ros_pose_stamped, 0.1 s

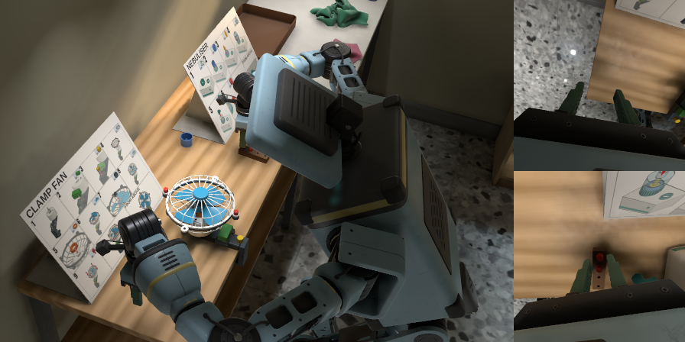R 424 -381 53, 0 -1 -100, 2 -100 1, 27. L 530 311 152, 1 0 -100, -17 -99 0, 53. Base. Camera 229 1087 1303, 7 -73 -68, -98 -17 8
right_pose: {position: {x: 0.4242, y: -0.3810, z: 0.0534}, orientation: {x: 1.000, y: 0.008, z: 0.000, w: 0.006}}
right_gripper: {position: 0.0273}
left_pose: {position: {x: 0.5303, y: 0.3106, z: 0.1517}, orientation: {x: 0.996, y: -0.087, z: 0.003, w: 0.001}}
left_gripper: {position: 0.0530}
base: {forward: 0.0000, left: 0.0000, turn_left: 0.000}

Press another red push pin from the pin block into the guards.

right_pose: {position: {x: 0.4242, y: -0.3800, z: 0.0384}, orientation: {x: 1.000, y: 0.008, z: 0.000, w: 0.006}}
left_pose: {position: {x: 0.5303, y: 0.3106, z: 0.1517}, orientation: {x: 0.996, y: -0.086, z: 0.003, w: 0.001}}
base: {forward: 0.0000, left: -0.0001, turn_left: 0.000}
